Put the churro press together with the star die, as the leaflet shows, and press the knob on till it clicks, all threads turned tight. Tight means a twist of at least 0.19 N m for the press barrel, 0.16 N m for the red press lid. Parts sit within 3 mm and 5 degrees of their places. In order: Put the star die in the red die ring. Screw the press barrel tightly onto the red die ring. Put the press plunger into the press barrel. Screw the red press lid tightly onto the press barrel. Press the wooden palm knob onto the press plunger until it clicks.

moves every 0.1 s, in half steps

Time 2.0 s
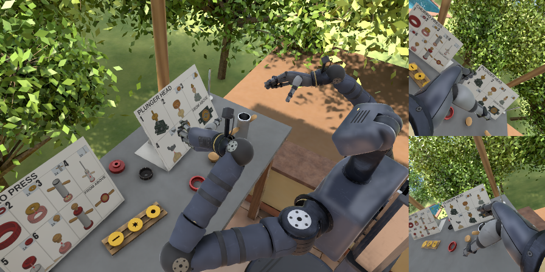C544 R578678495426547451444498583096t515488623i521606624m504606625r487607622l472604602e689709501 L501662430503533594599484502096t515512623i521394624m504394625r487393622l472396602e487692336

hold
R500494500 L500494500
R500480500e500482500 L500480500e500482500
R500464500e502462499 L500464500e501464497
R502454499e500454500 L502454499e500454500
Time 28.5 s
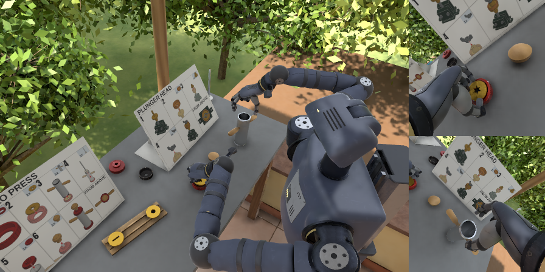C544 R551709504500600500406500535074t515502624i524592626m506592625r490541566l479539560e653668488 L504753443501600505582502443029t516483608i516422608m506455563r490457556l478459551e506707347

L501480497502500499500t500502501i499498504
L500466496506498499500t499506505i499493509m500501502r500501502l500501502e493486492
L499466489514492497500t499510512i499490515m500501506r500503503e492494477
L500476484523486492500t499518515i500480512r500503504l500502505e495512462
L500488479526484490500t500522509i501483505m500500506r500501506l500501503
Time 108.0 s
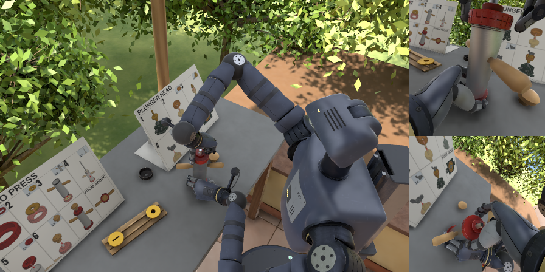C544 R503713442500600499559500581072t515503625i523590626m506591625r490541565l478539560e531641481 L504753443488564576598521498064t518485624i521402625m501411630r490460565l478461559e525740327

R498500501500400500500r500499501
R498500501500400500500e524492523
R498500501500400500500
R497500499500400500500
R497500499500400500500e550512557
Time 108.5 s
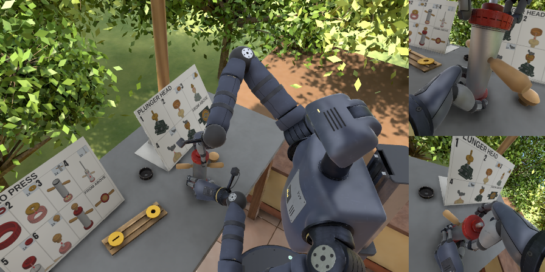C544 R503713442501600500467500595072t515503625i523590626m506591625r490540566l478539560e538639489 L504753443488564576598521498064t518485624i521402625m501411630r490460565l478461559e525740327

R499500498500400500500
R500500500500400500500
R500500500500400500500
R500500500498400501500
R500500500498402501500
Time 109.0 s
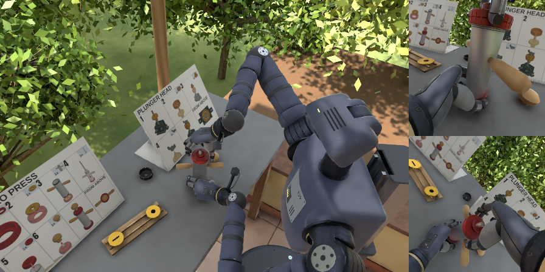C544 R503713442501600500404501527072t515503625i523590626m506591625r490540566l478539560e558651509 L504753443488564576598521498064t518485624i521402625m501411630r490460565l478461559e525740327

R498500501498414501500
R498500501498434501500
R497502499498464501500
R497502499498488501500
hold
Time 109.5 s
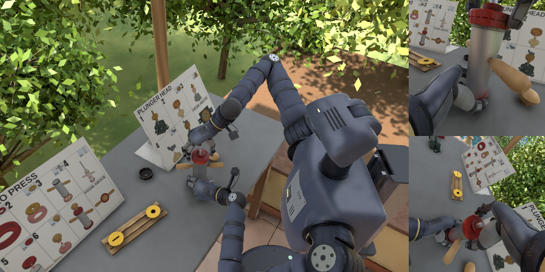C544 R502713442499600500403499477072t515503625i523590626m506591625r490540566l478539560e570662516 L504753443488564576598521498064t518485624i521402625m501411630r490460565l478461559e525740327

hold
R500498500499502498500t500504500i500497500m500496500
R501498502501504497500i500496500m500495500
R498498501502506499500t500504500i500496500m500495500
R500498500500506500500t500504500i500496500m500495500
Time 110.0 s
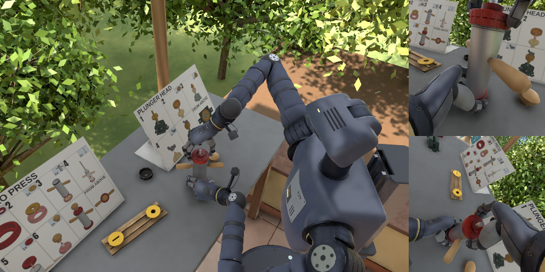C544 R502713442500600500402500480065t515506625i523587626m506586625r490540566l478539560e570661516 L504753443488564576598521498064t518485624i521402625m501411630r490460565l478461559e525740327

R500500500500506500500t500504500i500496500m500495500
R500500500500510500500t500499500i500496500m500499500e496488497
R500500500500520500500t500501500i501500500
R500500500500534500500t501510500i500497500m500496500r500500499l501500499
R498500501500554500500t501519499i499492500m500491499r500500497l501500497
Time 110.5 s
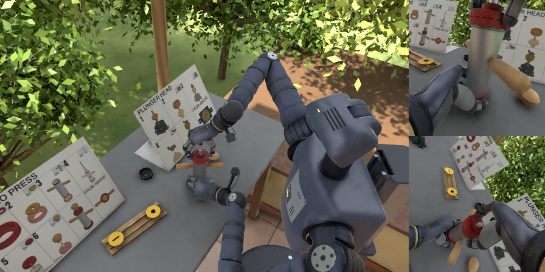C544 R503712442500600500400500497061t515508625i524584626m507584625r490540566l478539559e567658514 L504753443488564576598521498064t518485624i521402625m501411630r490460565l478461559e525740327

R498502501500572500500t501524497i499488499m499488498e435446461
R500502500500588500500t501522497r500500497l501500497
R500502500502598499500t501524497i499488499m500487498r500500497
R498502501502602499500t501523497l501500498e412446418
R498502501500604500500r500500497l500500498
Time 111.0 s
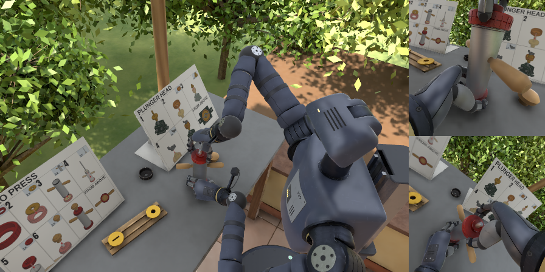C544 R503712442500600500430500572057t515510625i525583626m507583625r490540561l479539555e546643498 L504753443488564576598521498064t518485624i521402625m501411630r490460565l478461559e525740327

R501502502500604500500l500500498
R501502502499602498500e452470433
R501502502499602498500m499487497r500501498l500501498e465466437
R500502500500604500500
R501502502500604500500e476504472
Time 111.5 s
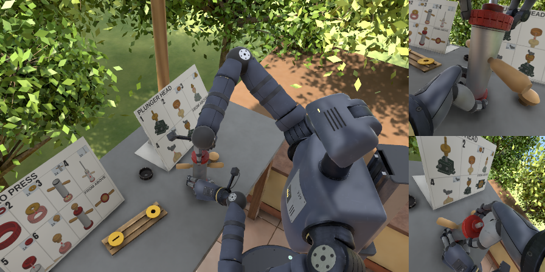C544 R503712442500600500521500598057t516510625i525583626m506583625r490540558l479540552e533637481 L504753443488564576598521498064t518485624i521402625m501411630r490460565l478461559e525740327

R501502502500602500500r500501499l500501499
R503502501500602500500
R502502499499602498500
R500502500499602498500m500488498r499501499l500501499
R500502500500602500500
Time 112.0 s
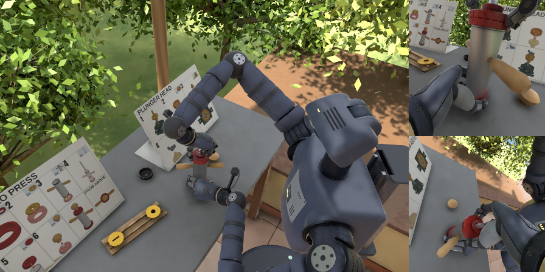C544 R503713442501600500593499537057t515510625i524582626m506582625r490542557l478541551e531640482 L504753443488564576598521498064t518486624i521402625m501411630r490460565l478461559e525740327

R503502501500602500500
R502502499498602501500e536522553
R500502500498602501500e545542569
R500502500500604500500e552550574
R500504500500604500500e565546572
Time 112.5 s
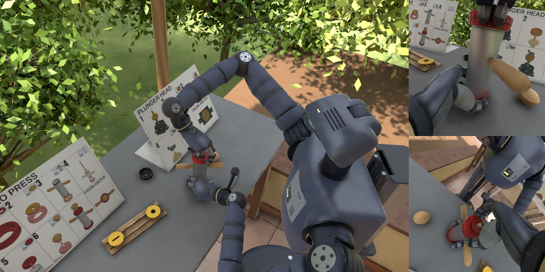C544 R503713442500600500582500443057t515509625i524582626m506582625r490542556l478542551e541649497 L504753443488564576598521498064t518486624i521402625m501411630r490460565l478461559e525740327

R500502500498602501500
R500502500498602501500e579530557
R500504500500600500500e582536553
R500502500501582502500
R499502498499560503500e551524527
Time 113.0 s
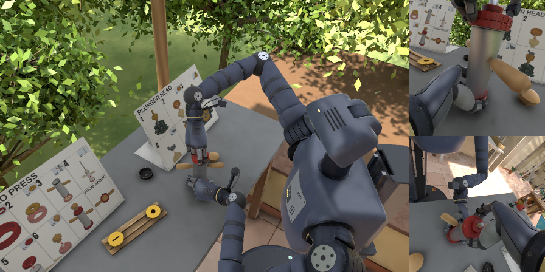C544 R503713442501600500505500400057t514510625i524582626m506582625r490542556l478542551e561657511 L504753443488564576598521498064t518485624i521402625m501411630r490460565l478461559e525740327

R499502498499532503500
R500502500500510500500
hold
hold
R500502500501496502500t501512499i499495500m500494499
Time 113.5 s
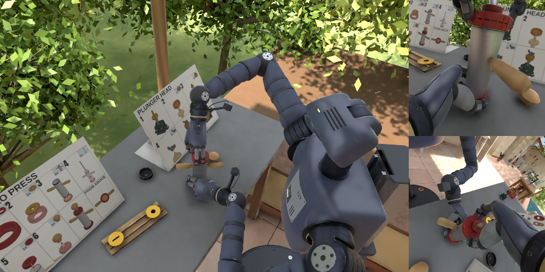C544 R503713442501600500490500400057t514510625i524582626m506582625r490542556l478542551e564659513 L504753443488564576598521498064t518485624i521402625m501411630r490460565l478461559e525740327

R500502500501490502500t500501500i500500501m500499500
R500502500500474500500t500499500i500501500m500502500
R500502500500456500500t500498500i500503500m500503500
R500502500500436500500t500497500i500504499m500504500
R497502499500418500500t500494500i500507500m500507500r500499502l500499501
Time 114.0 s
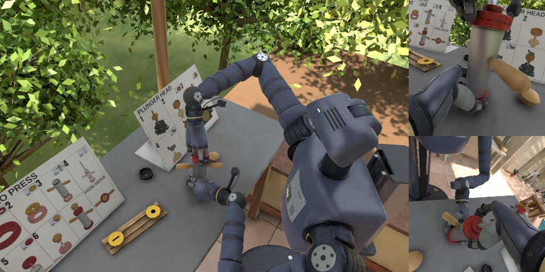C544 R503713442500600500523500403064t515506624i524586626m506586626r490542556l478542551e557658510 L504753443488564576598521498064t518485624i521402625m501411630r490460565l478461559e525740327

R497502499500406500500i500505500m500505500r501497503l501497503
R500500500500400500500t500498500r500499506l500499504e422486449
R500500500502398499500t500501500r500500504l500499503
R500500500502398499500r500499503l501499505
R498500501500398500500r500500502
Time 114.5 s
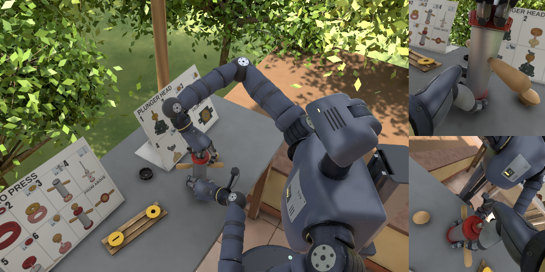C544 R503713442500600500592499461073t514503625i524590626m506591626r490540562l478539556e538656497 L504753443488564576598521498064t518485624i521402625m501411630r490460565l478461559e525740327

R498500501500400500500r500500502l501500504e455488452
R498500501503400501500r500500502l500500502e467462448
R500500500503398501500r500500502e478446448
R500498500501398502500e490440453
R498500501500400500500e501442461
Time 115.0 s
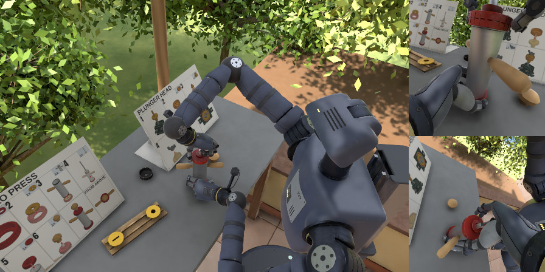C544 R503713442500600500584500554072t514503625i524590626m506591626r490540565l479539560e530646484 L504753443488564576598521498064t518485624i521402625m501411630r490460565l478461559e525740327

R498500501500400500500e508452473
R498500501500398500500
R500500500500398500500
R500500500500400500500e524492523
R498500501500400500500
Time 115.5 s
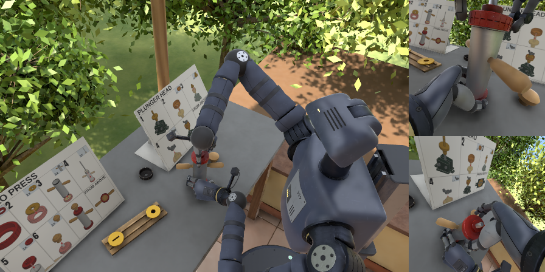C544 R503713442500600500504500600072t514503625i524590626m506591626r490540565l479539560e534639484 L504753443488564576598521498064t518485624i521402625m501411630r490460565l478461559e525740327

R498500501500400500500
R500500500500400500500e554512557
R499500498500400500500
R500500500500400500500
R500500500500400500500
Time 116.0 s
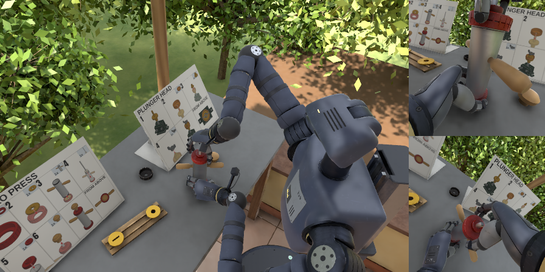C544 R502713442501600500420501560072t514503625i524590626m506591626r490540565l479539560e549645501 L504753443488564576598521498064t518485624i521402625m501411630r490460565l478461559e525740327

R500500500498398501500
R498500501498402501500
R499500503498416501500
R498500501498434501500
R497500499498462501500
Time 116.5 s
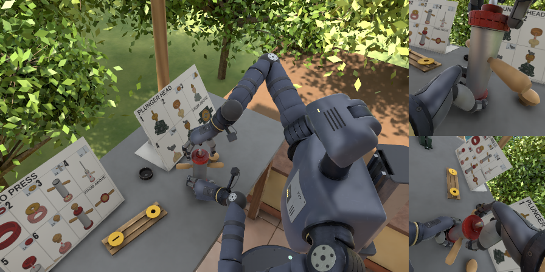C544 R503713442500600500402500481072t514503625i524590626m506591626r490540565l479539560e570661515 L504753443488564576598521498064t518485624i521402625m501411630r490460565l478461559e525740327

hold
hold
R500502500
Rt501503500i499498500m500496500
Rt501504500i499497500m500495500
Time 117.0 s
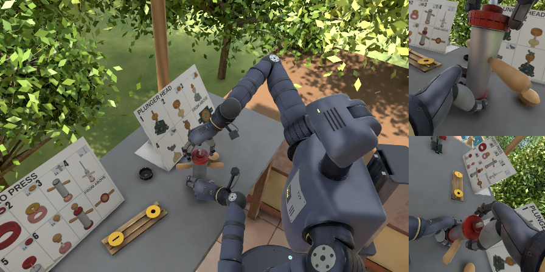C544 R502713442500600500403500476069t515504625i524589626m506589626r490540565l479539560e571663516 L504753443488564576598521498064t518485624i521402625m501411630r490460565l478461559e525740327

R500500500502504499500t500504500i500497500m500495500
Rt500504500i500497500m500495500
R500498500500504500500t500504500i500497500m500495500
R500500500500508500500t500499500i500497500m500499500
R500500500500512500500i500496500
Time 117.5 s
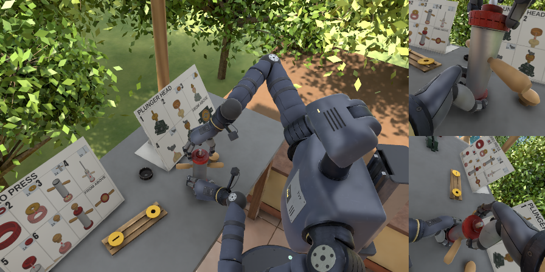C544 R503713442500600501402500481063t515507624i524585626m506585626r490540565l479539560e570662516 L504753443488564576598521498064t518485624i521402625m501411630r490460565l478461559e525740327

R498500501500520500500e487482493
R498500501499534498500t501505500i500499500m500497499
R500500500499554498500t501514500i499495500m500493499r500501498l500501498
R500502500500572500500t501522498i499491499m500489498r500500497l501500497
R500502500500586500500t501523497i499489499m500488498r500500497l501501497e420438441
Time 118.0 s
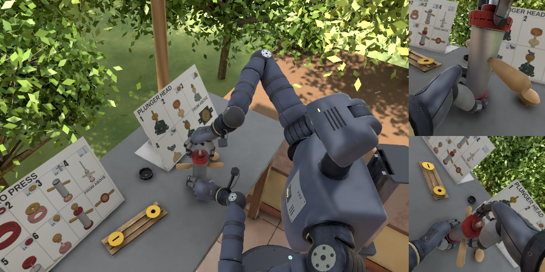C544 R503713442500600499404500529058t515510625i524583626m506583625r490540563l479539557e560654511 L504753443488564576598521498064t518485624i521402625m501411630r490460565l478461559e525740327

R498502501500598500500t501523497i499487499m500487498r500500497l501501497
R498502501502604499500r500500497
R498502501502604499500r500500497l500500498e417460420
R500502500500604500500r500501497l500500498
R500502500499604498500e452464429
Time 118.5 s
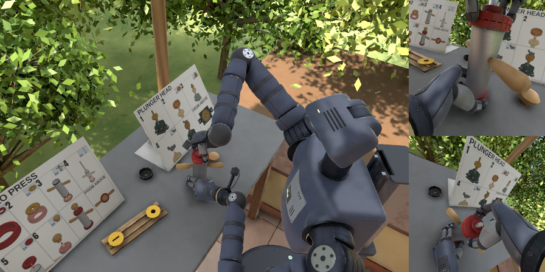C544 R503713442500600500471500596058t515510625i524582626m507582625r490541559l479540554e539642491 L504753443488564576598521498064t518486624i521402625m501411630r490460565l478461559e525740327

R501502502499604498500t502524497r500501498l500501498e464470440
R501502502500604500500
R500502500500604500500e476504472
R500502500500604500500i498489499r499501499l500501499
R500502500500604500500
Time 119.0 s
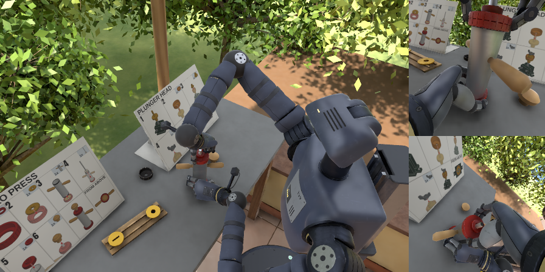C544 R503713442500600500564500576058t515509625i524582626m507582625r490542557l478542552e531639480 L504753443488564576598521498064t518486624i521402625m501411630r490460565l478461559e525740327

R501502502499604498500e499510510
R501502502497604499500e506518524
R502502499500602500500
R502502499500602500500
R500504500500604500500e536522553
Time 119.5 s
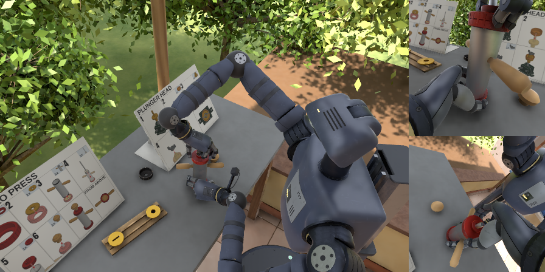C544 R503713442500600500599500488058t515509625i524582626m506582625r490542556l478542551e534643486 L504753443488564576598521498064t518486624i521402625m501411630r490460565l478461559e525740327

R500504500498604501500e547536568
R500502500498604501500e555548575
R500504500500604500500
R500504500500604500500e575538566
R500504500499604503500
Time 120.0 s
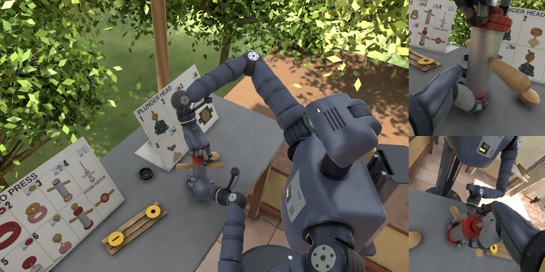C544 R503713442501600500544500410058t515509625i524582626m506582625r490542556l478542551e549652504 L504753443488564576598521498064t518486624i521402625m501411630r490460565l478461559e525740327

R500504500499600503500e584538554
R500502500499582503500
R500502500498560501500
R499502498500532500500
R499502498501510502500
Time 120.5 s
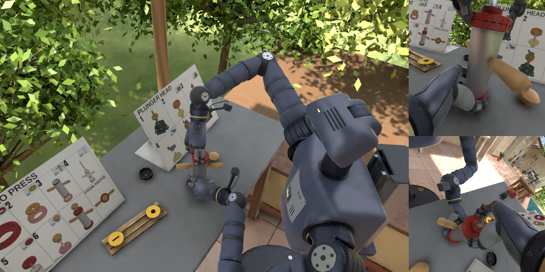C544 R503713442501600500489500401058t514509625i524582626m506582625r490542556l478542551e564658513 L504753443488564576598521498064t518486624i521402625m501411630r490460565l478461559e525740327

hold
hold
R500502500500496500500t502518498i499492499m500491498r500501499
R500502500500490500500t500506500i500497500m500497500r500501500
R500502500501474502500t500499500i500501500m500501500r500499500
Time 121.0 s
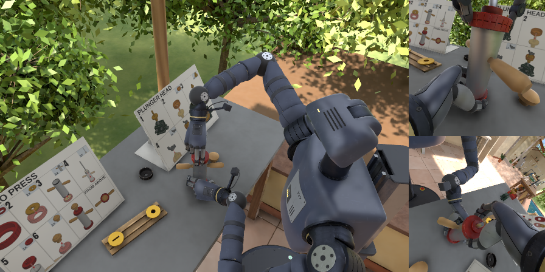C544 R503713442501600500494500400059t514508625i524583626m506583625r490543556l478542551e564658513 L504753443488564576598521498064t518485624i521402625m501411630r490460565l478461559e525740327

R500502500501456502500t500498500i500502500m500502500r500499500
R500502500500436500500t500497500i500503500m500503500
R500502500500416500500t500497500i500504500m500504500
R500502500500404500500t500496500i500506500m500507500r500499502l501498503
R499500498500396500500t500498500m500505500r500499506l500499503
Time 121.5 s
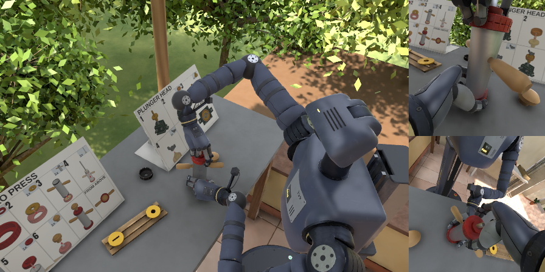C544 R503714442500600500563500422071t515503625i524589626m506590625r490541558l478541553e549657506 L504753443488564576598521498064t518485624i521402625m501411630r490460565l478461559e525740327

R497500499500394500500r500499505l500498505e423484442
R498500501502394499500l500499503
R501500502502394499500r500500502l500500503
R500500500502394499500r500500502l501500502e450488447
R498500501501394502500r500500502e466464446
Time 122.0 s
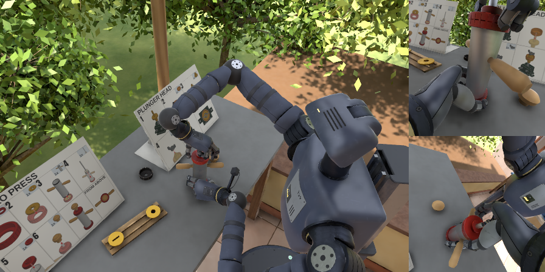C544 R503714442501600499599500512072t514503625i524591626m506591625r490540563l478540558e532654491 L504753443488564576598521498064t518486624i521402625m501411630r490460565l478461559e525740327

R498500501501394502500r500500502l501500501e482442446
R498500501503394501500r500500502l500500501e492440452
R498500501502394499500r500500502e500446463
R498500501500394500500l500499501e511456478
R500500500500394500500
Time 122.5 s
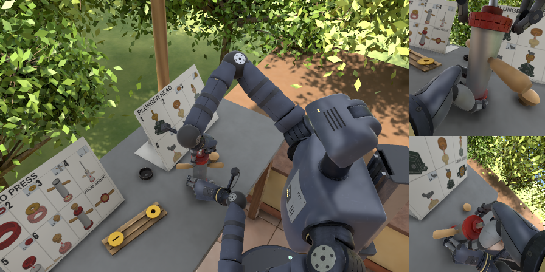C544 R503714442500600500542500591072t514503625i524591626m506591625r490540566l478539559e531640481 L504753443488564576598521498064t518485624i521402625m501411630r490460565l478461559e525740327

R500498500500394500500e521488518
R498498501500396500500
R498500501500396500500
R500502500500394500500e551508556
R500500500500394500500
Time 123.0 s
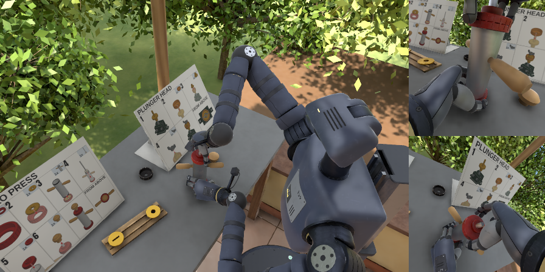C544 R503714442501600500445500584072t514503625i524591626m506591625r490540566l478539560e540640491 L504753443488564576598521498064t518485624i521402625m501411630r490460565l478461559e525740327

R500500500500396500500
R500500500498396501500
R500500500498396501500
R498500501500400500500
R498500501500406500500
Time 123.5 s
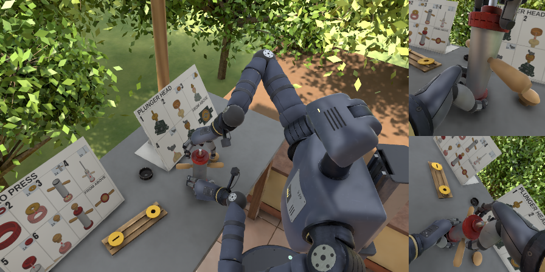C544 R503713442501600501400501502072t514503625i524591626m506591625r490540566l478539560e563655512 L504753443488564576598521498064t518485624i521402625m501411630r490460565l478461559e525740327

R497500499497416499500
R498500501497428499500
R498500501498454501500
hold
R497502499497498499500
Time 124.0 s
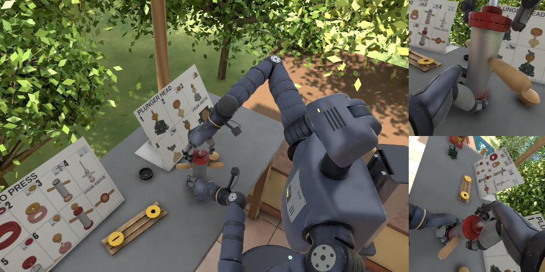C544 R503713442500600501409500458072t514503625i524591626m506591625r490540566l478539560e573664517 L504753443488564576598521498064t518485624i521402625m501411630r490460565l478461559e525740327

hold
Rt501501500i500499500m500498500
R501500502t501504500i500496500m500495500
R501500502500504500500
Rt500504500i500496500m500495500
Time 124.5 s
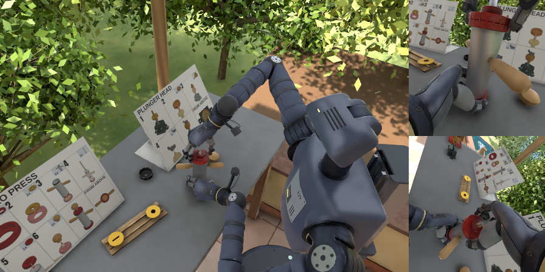C544 R503713442500600500408500460065t515506624i524587626m506586625r490540566l478539560e573664517 L504753443488564576598521498064t518485624i521402625m501411630r490460565l478461559e525740327

R501498502500504500500t500504500i500496500m500495500
R501498502500506500500t500504500i500496500m500495500
R498500501500508500500t500504500i500501500m500500499
R498500501500518500500t500509500i499496500m500495499r500500499e493484495
R500500500500530500500t501524497i499488499m500488498r500500497l501501498
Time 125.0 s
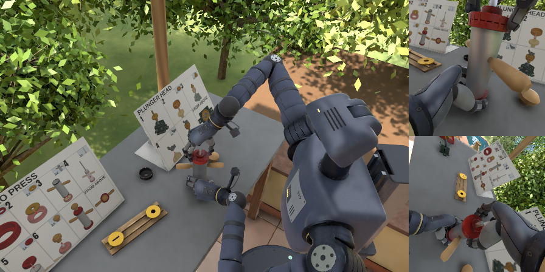C544 R503713442500600500404500471059t515510625i524585626m506584625r490540566l478539560e573663517 L504753443488564576598521498064t518485624i521402625m501411630r490460565l478461559e525740327

R500500500502548499500t503538492i499480498m500481496
R500502500502566499500t504539490i499480497m500480495r500500497l501500497
R500502500500584500500t504541489i498478496m499478494r500500497l501500498e425460464
R497502499500598500500t505540489m499478495r500500497l500500498
R497502499499606498500r500500497l500500498
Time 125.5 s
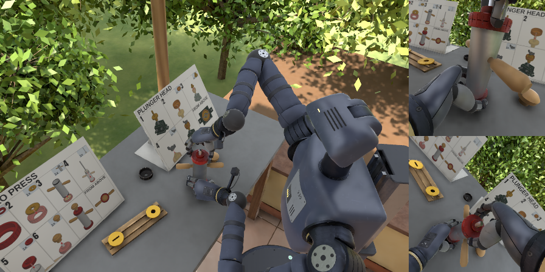C544 R503713443500600500410500543056t514511624i524583625m506582625r490540561l479540555e557653509 L504753443488564576598521498064t518485624i521402625m501411630r490460565l478461559e525740327

R498502501499608498500t505541489i498479497m500479495l500500498e405436415
R500502500502608499500m500480495r500501497l500501498
R500502500502608499500e428462419
R498502501501608497500r500501498l500501498e446466427
R499502503501610497500e462462432
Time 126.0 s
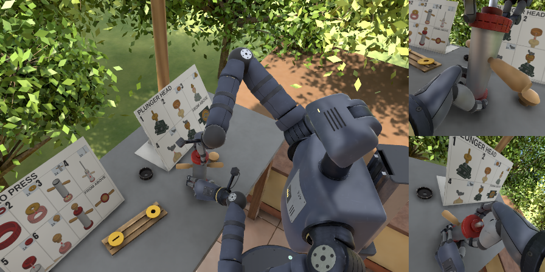C544 R503713443500600500490500599056t515511625i525582625m506582625r490541557l478541552e536640488 L504753443488564576598521498064t518485624i521402625m501411630r490460565l478461559e525740327

R501502502499610498500
R500502500500608500500r500501499l500501499e476498470
R499502503501608497500
R501502502499608498500
R501504502499608498500t505542489i497480497r499502499
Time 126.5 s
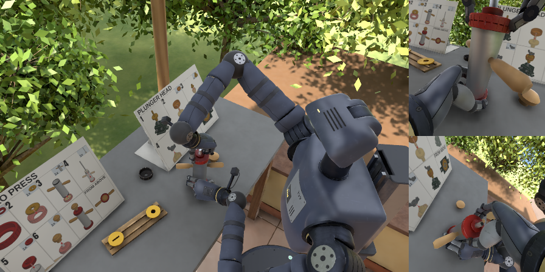C544 R503713442500600500579500561056t515510625i525582625m506582625r490542556l478542551e531639480 L504753443488564576598521498064t518486624i521402625m501411630r490460565l478461559e525740327

R501504502499610498500
R501504502499610498500
R501504502497608499500
R501502502498598501500e536524553
R502502504499586498500e536536558
